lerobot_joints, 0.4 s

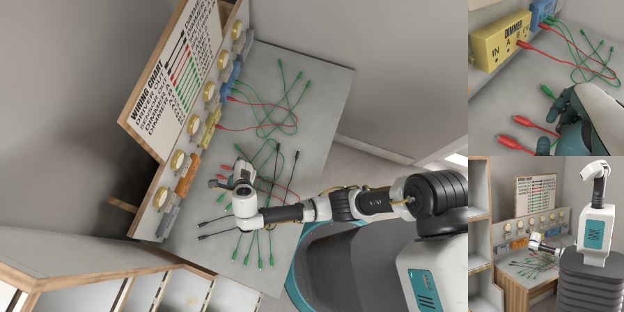R joints 12 7 86 -35 -96 120, 433 -410 830, 33 -17 -93, -47 -89 0, 10, tips 17 30 106, 17 65 108, 6 43 74, -10 40 66, -21 40 60. Torso joints 384. Base. Camera 403 -122 1985, 1 -29 -96, -99 15 -6
{"j1.pos": 12.0, "j2.pos": 7.3, "j3.pos": 85.6, "j4.pos": -35.3, "j5.pos": -95.6, "j6.pos": 119.7, "grip.pos": 10, "thumb_x.pos": 17.2, "thumb_y.pos": 29.6, "thumb_z.pos": 106.1, "index_x.pos": 17.4, "index_y.pos": 65.4, "index_z.pos": 107.8, "middle_x.pos": 6.3, "middle_y.pos": 43.4, "middle_z.pos": 73.8, "ring_x.pos": -9.5, "ring_y.pos": 39.9, "ring_z.pos": 65.7, "little_x.pos": -20.9, "little_y.pos": 39.6, "little_z.pos": 59.5, "t1.pos": 384.4, "forward.pos": 0.0, "left.pos": 0.0, "turn_left.pos": 0.0}

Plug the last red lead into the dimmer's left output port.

{"j1.pos": 13.1, "j2.pos": 5.6, "j3.pos": 80.7, "j4.pos": -36.3, "j5.pos": -92.4, "j6.pos": 121.4, "grip.pos": 10, "thumb_x.pos": 17.2, "thumb_y.pos": 29.5, "thumb_z.pos": 106.1, "index_x.pos": 17.2, "index_y.pos": 65.3, "index_z.pos": 107.7, "middle_x.pos": 6.3, "middle_y.pos": 43.5, "middle_z.pos": 74.0, "ring_x.pos": -9.6, "ring_y.pos": 40.1, "ring_z.pos": 65.7, "little_x.pos": -20.6, "little_y.pos": 39.5, "little_z.pos": 59.6, "t1.pos": 384.4, "forward.pos": 0.1, "left.pos": 0.0, "turn_left.pos": 0.0}
